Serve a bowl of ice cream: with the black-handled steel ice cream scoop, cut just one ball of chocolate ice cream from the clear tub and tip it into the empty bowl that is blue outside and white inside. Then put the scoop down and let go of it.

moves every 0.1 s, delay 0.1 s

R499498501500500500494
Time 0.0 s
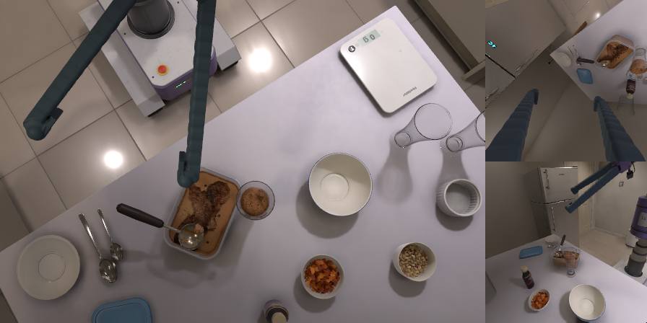C580 R455649276458550424589537475190e464502398

R498500501500502498500
R497503501501506496494
R495506500501510493500
R494508499501513490493
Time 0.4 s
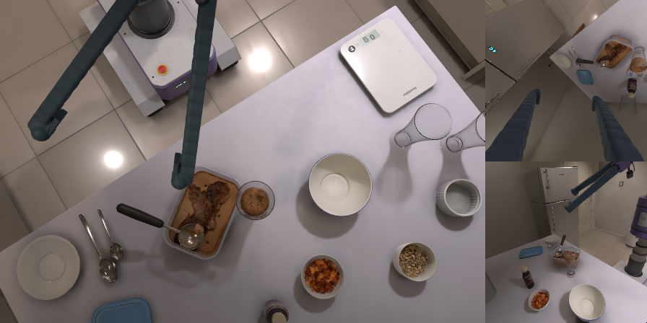C580 R454651276455553429589532468178e464503397

R493509500502514489500
R493509500502515489494
R494509500502515488500
R493510500502515488494
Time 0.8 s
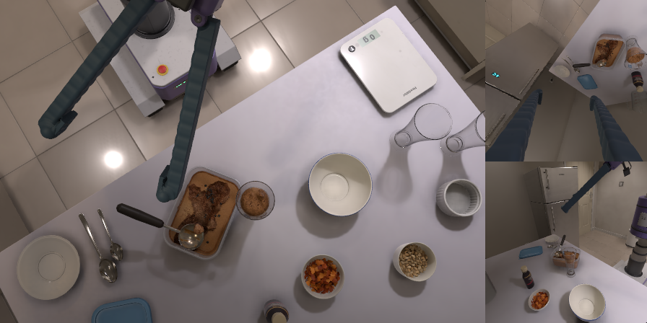C580 R452656276450563441584519449165e463505393

R492510501502515489500
R493510501502514489494
R494510500502514489500
R493509500502515488493
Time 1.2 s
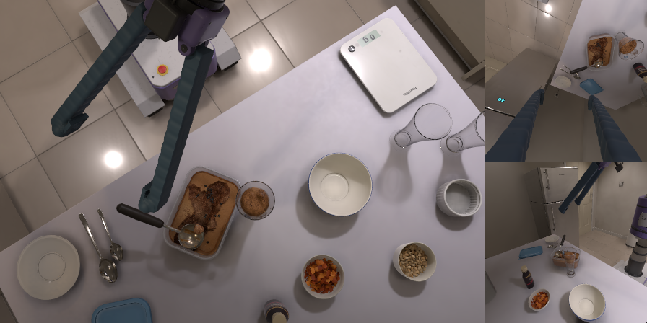C580 R449661276449573455572508431153e459507388

R493509500502515488500
R493510500502514489494
R493510500502514489500
R494510501502515488494
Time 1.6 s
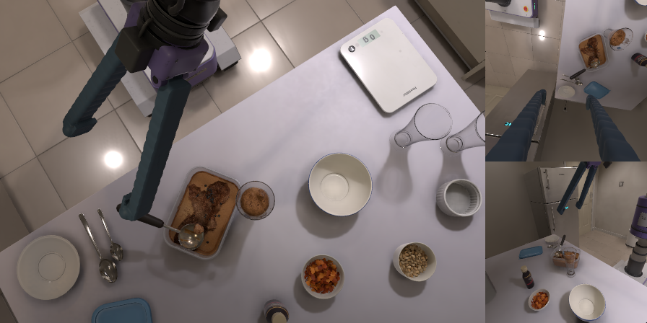C580 R446666275454583468556499417140e454509382

R494510501502515488500
R493510500502515489494
R493509500502514489500
R494509500502514488494
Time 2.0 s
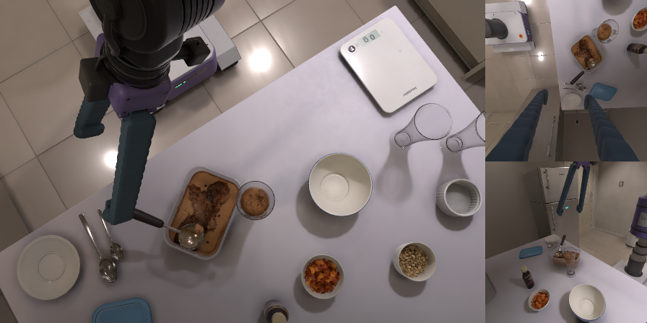C580 R443671275462591481535495406128e448511376

R493509501503515488500
R493510501503515489493
R494510500503514489500
R494509500502514488494
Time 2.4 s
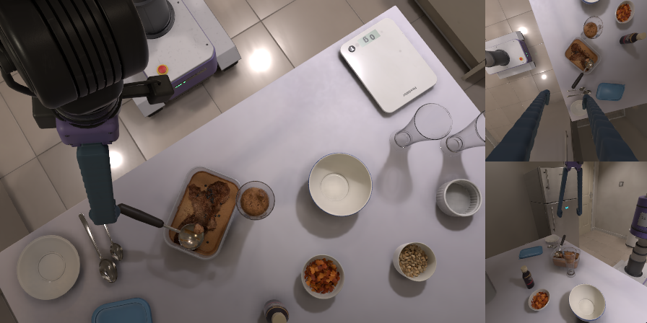C580 R441676275475597492512495401115e440514370

R494509500502515488500
R494510500503515488494
R495510499503514489500
R494509500503514489494
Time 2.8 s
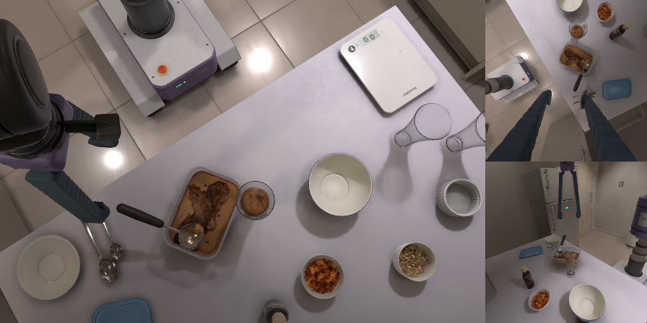C580 R439680274491600500490499401103e430517364

R494509501503515488500
R494509500503515488494
R494509499503515488500
R495509500503514488494
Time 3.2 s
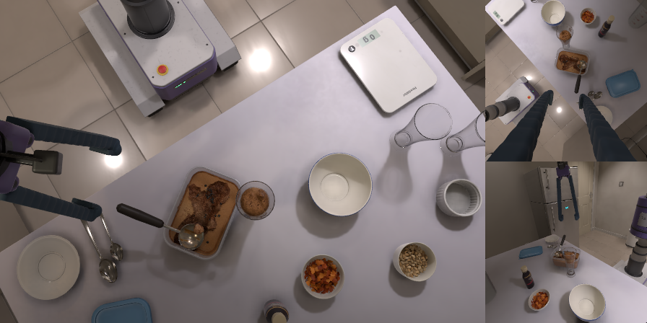C580 R436685274509599506468508406091e419520359

R495510500503514488500
R495510499504515489493
R495508499504515489500
R495509499503514488494
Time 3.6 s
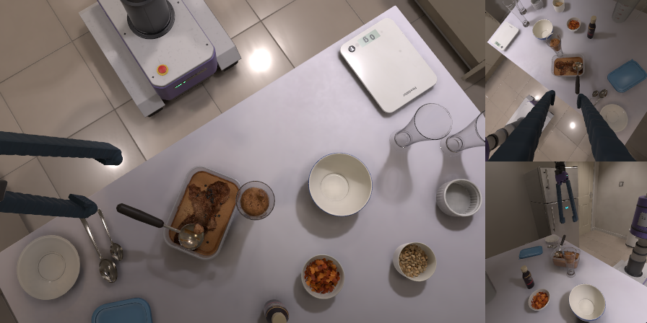C580 R434690273526596508450520415078e408525354

R495509499503515488500
R496508499504515488500
R496509499504514488500
R496509498504514489500
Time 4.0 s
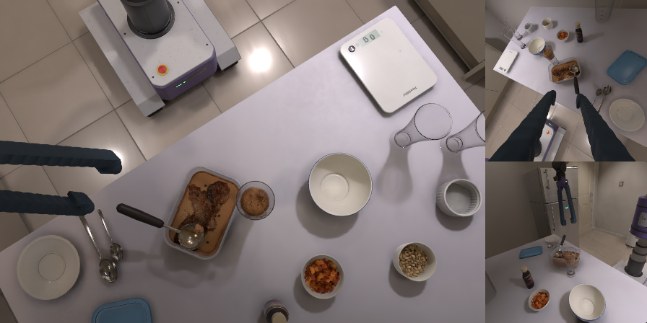C580 R433694272544590505438534429072e396531351

R497509499504515489500
R497509498503515488497
R496509497503515488500
R497509498504514488500
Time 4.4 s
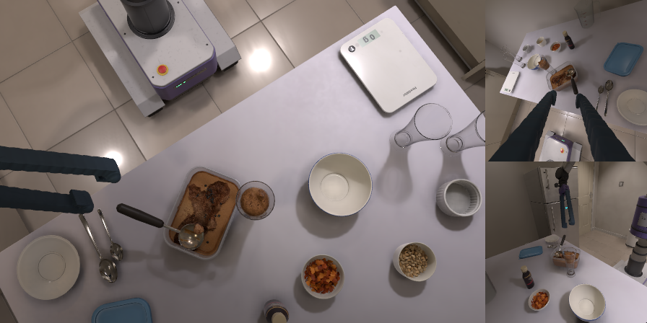C580 R431699271559581499431549447069e385537348

R499508498504514489500
R498509498504514489500
R498508498504515488500
R499509497505515488500
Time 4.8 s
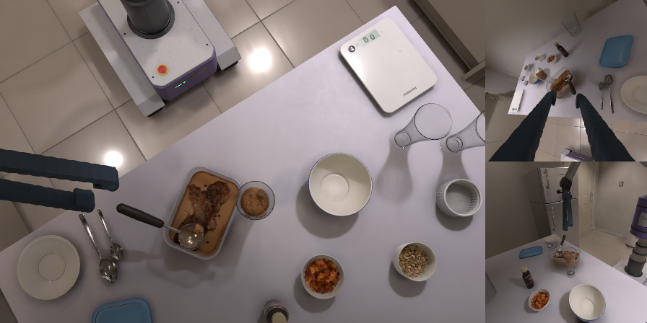C580 R431703270570570490431564465069e376544346

R499509496505515489500
R500509497504514489500
R499508497504514489500
R499508497505514488500
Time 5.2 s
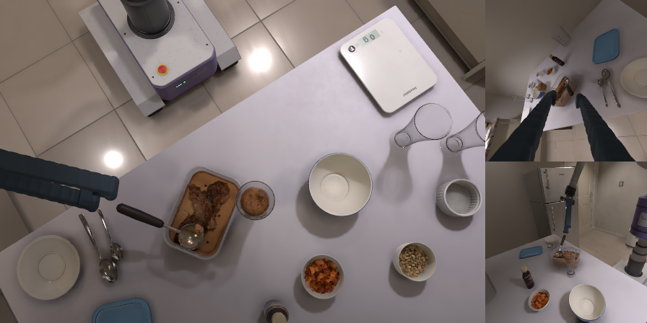C580 R430708268578559479438577485069e367552344

R500508496505515488500
R500509496505515489500
R500508496504514489500
R501509497505514489500
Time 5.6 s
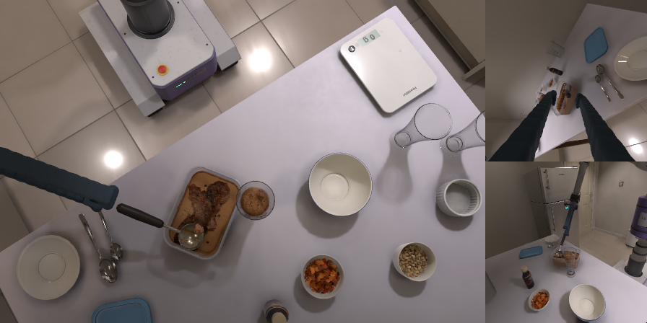C580 R431712266581548466450587504069e361561342

R500508497504513490500
R500505498503510493500
R500502499502506495500
hold
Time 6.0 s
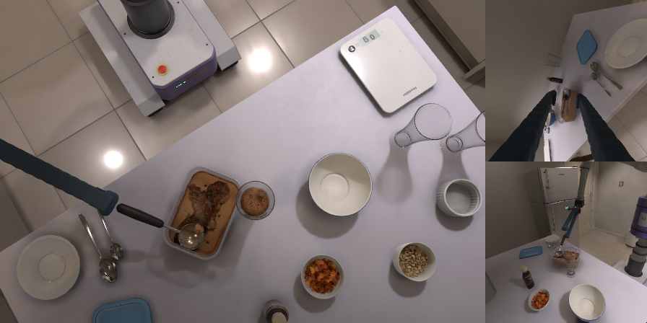C580 R431715265580541456462591515069e358568340

hold
hold
hold
hold
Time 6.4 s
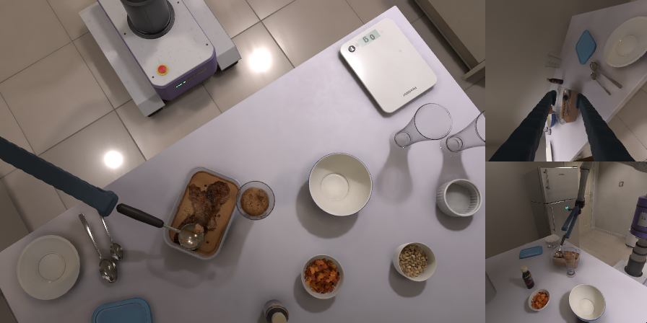C580 R431715265580540456462591515069e358568340

R501498501
R501497501
hold
hold
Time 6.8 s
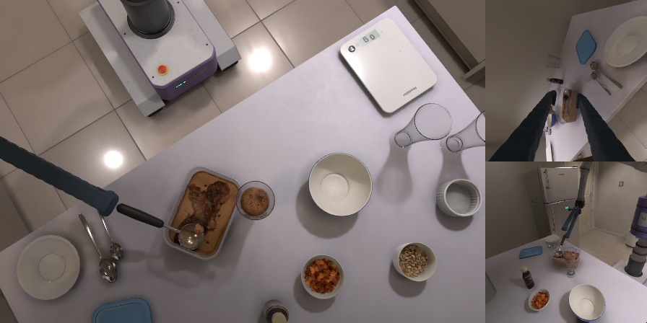C580 R431715265580540456462591515069e358567340

R501499500
R508503497
R516507493500500500495
R522510489
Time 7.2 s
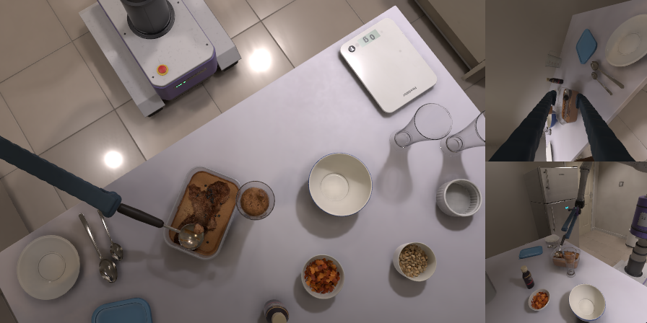C580 R435717264580540456462591515068e361569338

R523511488500501500494
R522510490
R518507491499501499500
R510503495
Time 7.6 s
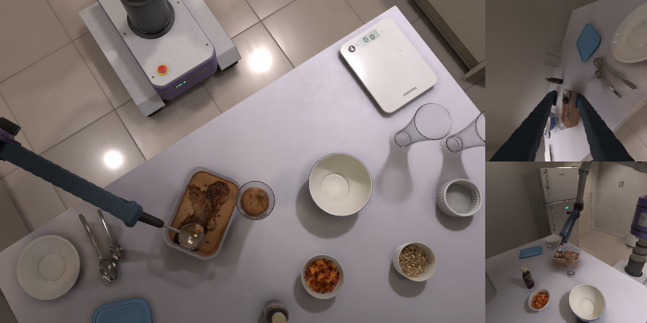C580 R444721259580540456463592515062e368574334

hold
hold
R500498501500500500460
R500499500500500500460
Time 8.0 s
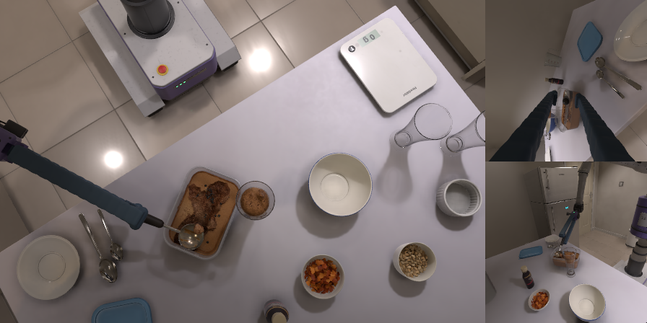C580 R445722259580539456463592515057e369575333

R500499501500500500460
R500498501500500500467
hold
hold
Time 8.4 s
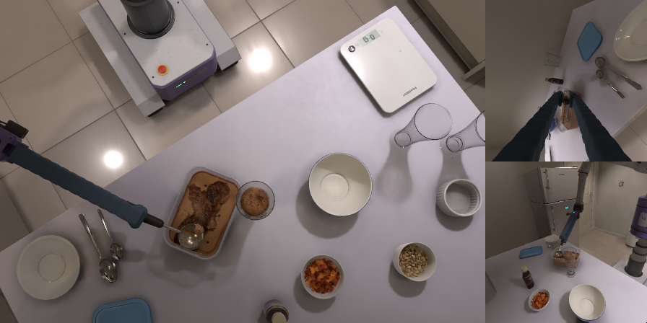C580 R445722259580540456463592515021e369575333

hold
hold
R499489500500499501500
R500479498499497503500
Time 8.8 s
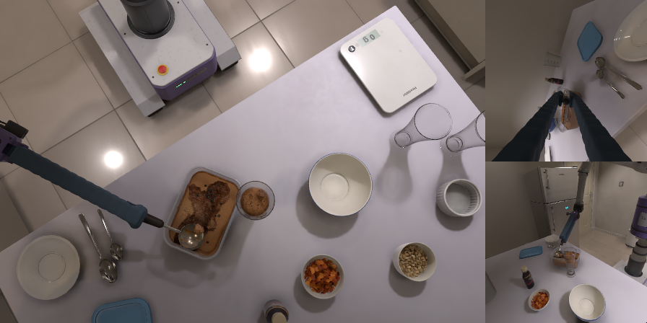C580 R445721258580540456463592515021e369573334

R502476495499492507500
R503479490498488510500
R504483487498486511500
R505485487497486511500
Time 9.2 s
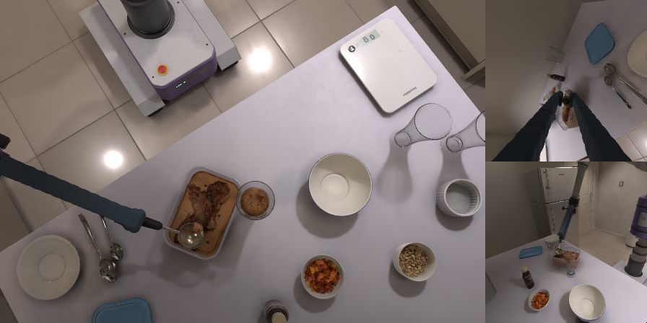C580 R446712255581550468449586506021e374562336

R506484488496487512500
R508485489496488512500
R509485490497488512500
R510486490497487512500
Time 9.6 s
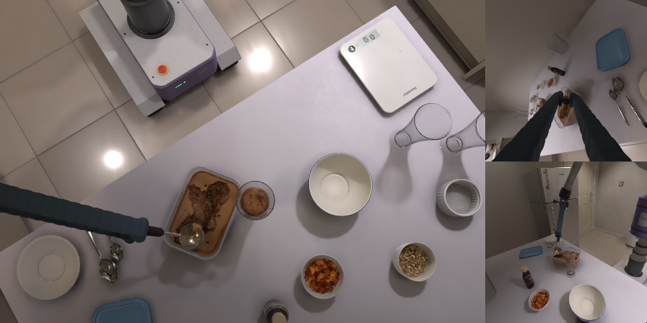C580 R449707249575564482434575491021e384556337

R511486490497487511500
R512485490497487511500
R513486491497487511500
R515487492497487512500
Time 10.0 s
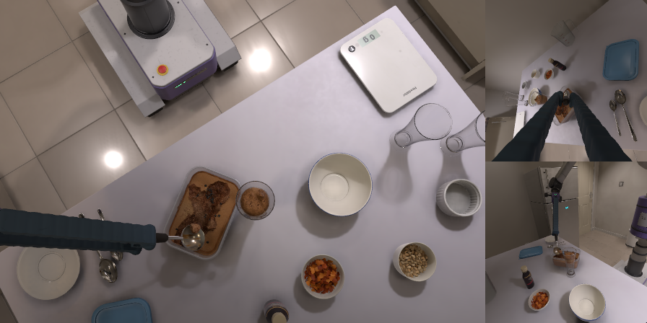C580 R455701245565576495426562474021e396554336

R516488493497487512500
R516488494497486511500
R516490495497486511500
R517491495497486511500
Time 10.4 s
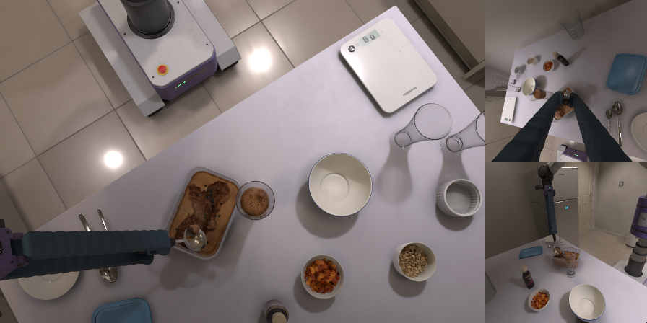C580 R461697242550586504424547455021e409556334

R518491496497487511500
R518493497497487511500
R516497498497487510500
R514500498498489509500
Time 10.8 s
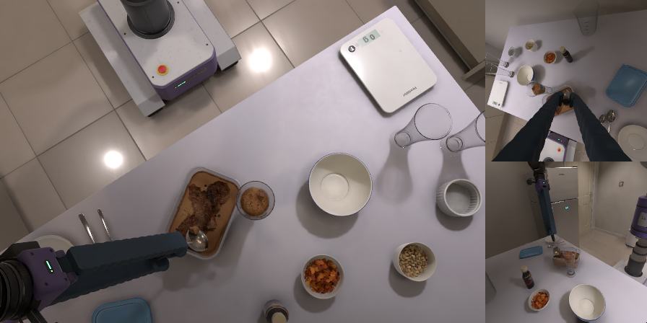C580 R469695240533594509428532439021e424560333

R510500499498492507500
R505500500499495504500
R502498500
hold
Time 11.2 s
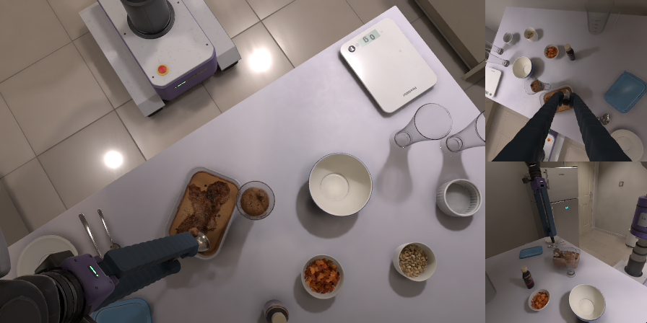C580 R472696240525596511431525432021e430564332

R500498501500500499500
hold
hold
R502497503498498502500
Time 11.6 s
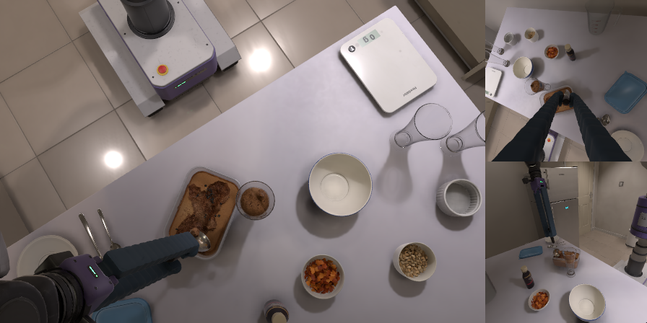C580 R473696240526596511431526432021e430564332

R504496506496496504500
R509495510493494507500
R512496513490492510500
R514497516489491512500
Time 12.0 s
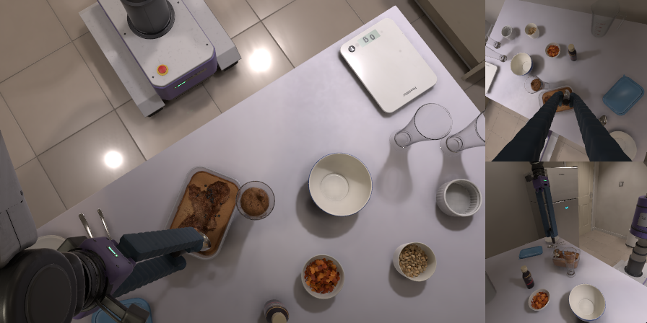C580 R476696243517599502436513424021e437551339

R515497518488491512500
R514499518487491512500
R512500519487492511500
R510501519487493511500
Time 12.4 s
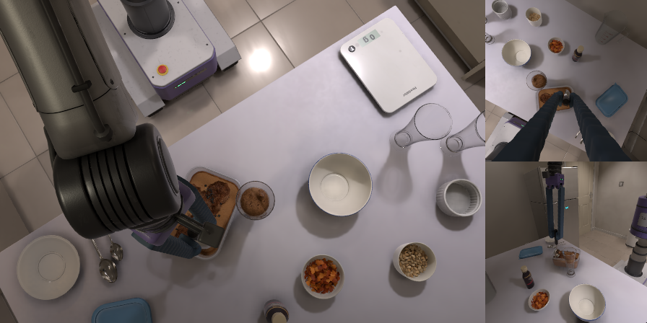C580 R482696251501599483446486417021e450533355

R508503517488494510500
R507503515490495508500
R505503512492497506500
R503503510493498504500
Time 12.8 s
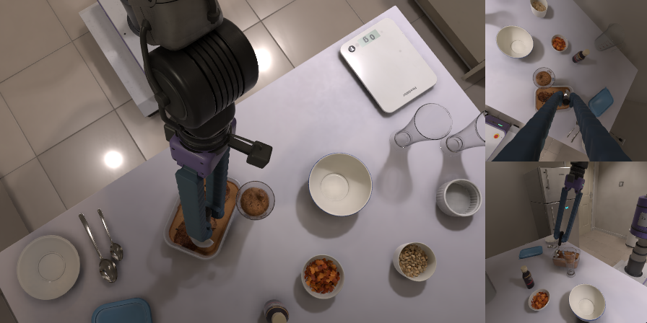C580 R485698257491594466455466417021e459526365

R503503509492497504500
R502503510492497504500
R503503510493498504500
R502504509493498504500
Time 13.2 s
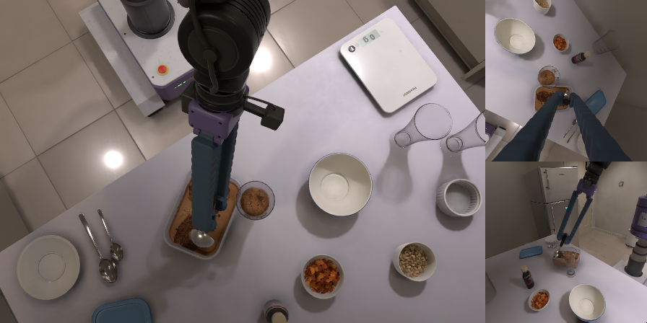C580 R487701261488588455461454420021e464524370

R501504509493498504500
R502504509492498504500
R502505509492497504500
R502506509492497504500
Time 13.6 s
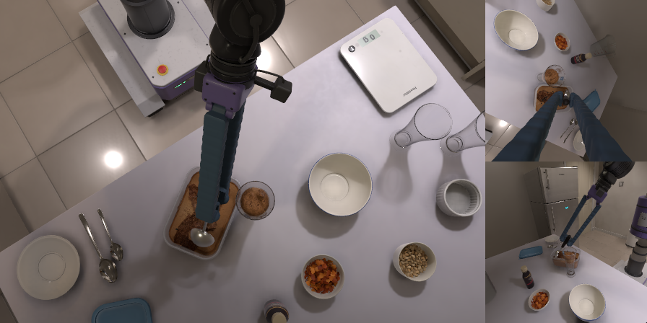C580 R488704265485582444467443425021e471525372

R502506509491497504500
R501506510491498504500
R502509510491498504500
R502509508493498504500
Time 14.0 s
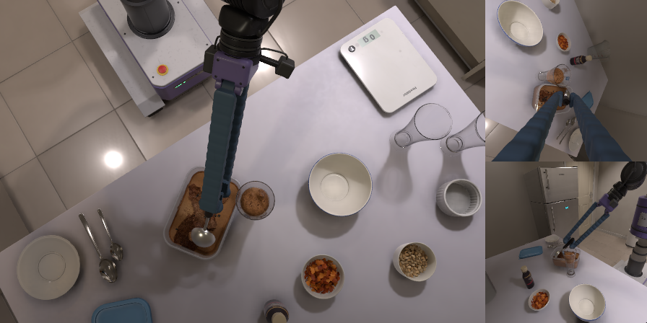C580 R489708269483573434473432432021e479531373

R501507504496498502500
R500505502
R499505501500500500500
R499505501
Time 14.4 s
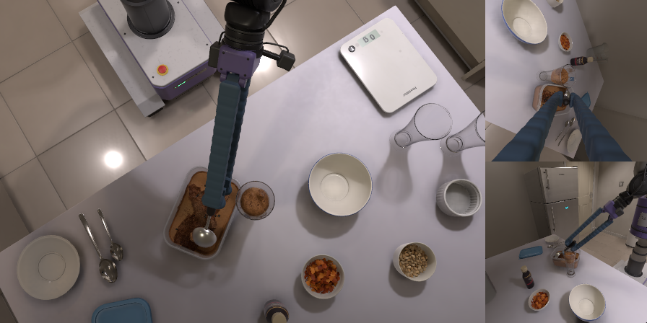C580 R489711270483570431476429434021e483535372

R500506501
R499506500
R499505500
R498504499502500499500
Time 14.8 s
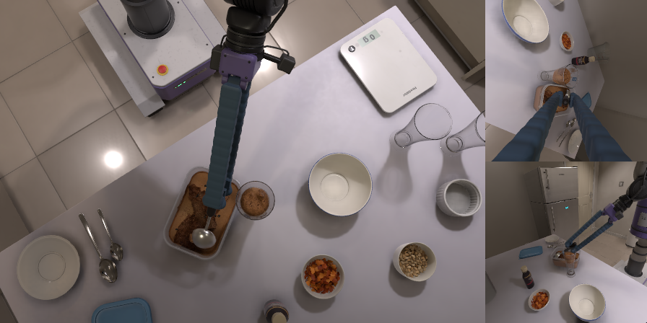C580 R489714270483569430476428435021e485537371

R497502496504501498500
R497498493507502497500
R496495491510503496500
R496493489511504495500
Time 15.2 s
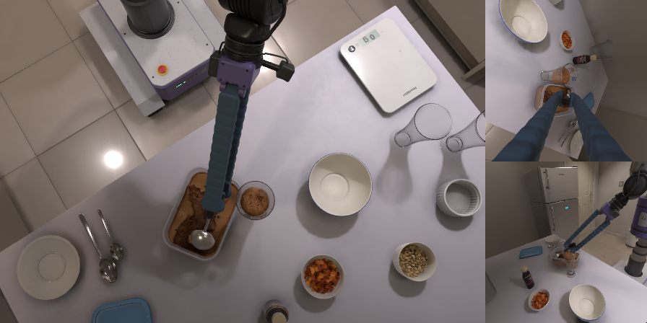C580 R488713267483576437472435429021e479534370

R496493488510503494500
R497494489509503495500
R497495490508502495500
R497496491507502495500
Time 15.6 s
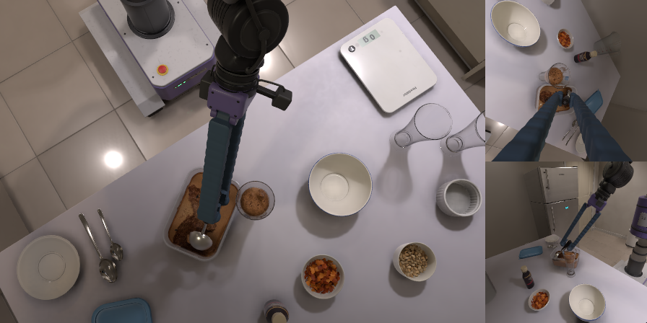C580 R487710263485585450464448422021e470530367

R497496492507502496500
R497496492507502496500
R497496491507502496500
R495496491507503495500
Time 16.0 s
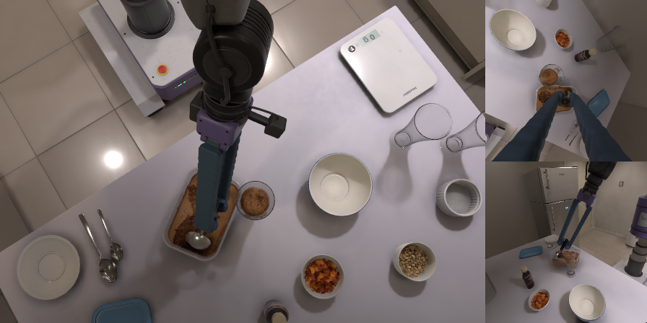C580 R486708259488591460459459419021e464530364

R494497491507503495500
R493497490508503495500
R492497488509503494500
R492498486510504493500
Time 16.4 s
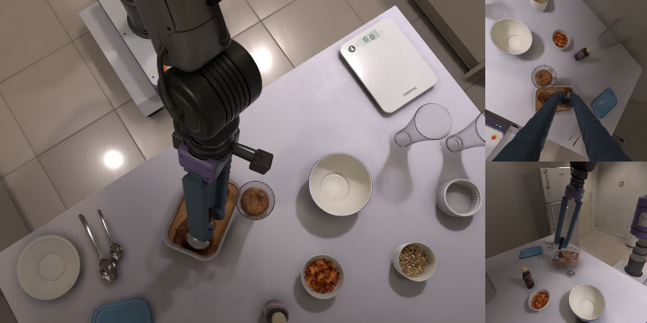C580 R484707254493596473453473416021e458534357

R490499485511505492500
R488500483513506491500
R485502482513506489500
R484504483513507488500
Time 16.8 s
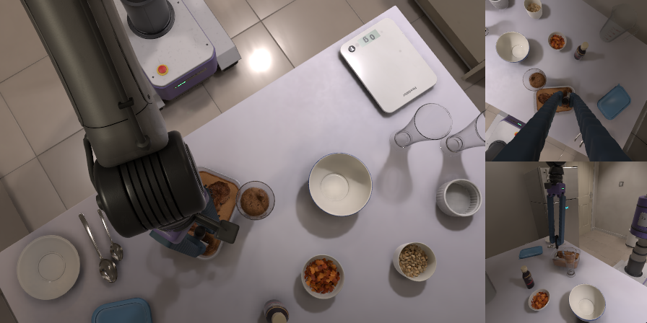C580 R480705246505600493444497417021e447547344

R483506485512507487500
R482508486512507487500
R481509488511507486500
R481510491511508486500
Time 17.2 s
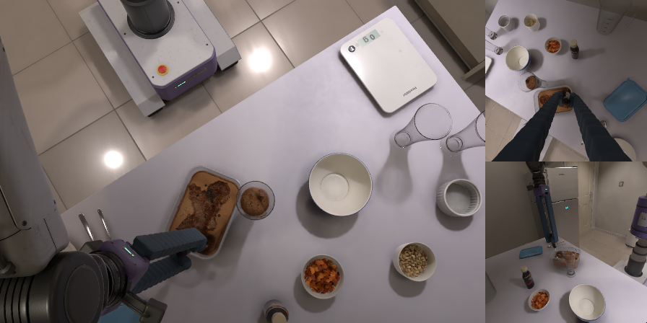C580 R473706240524597510438523425021e432568330

R481511493511508486500
R482512495510508487500
R486511498507506489500
R491509501504504493500
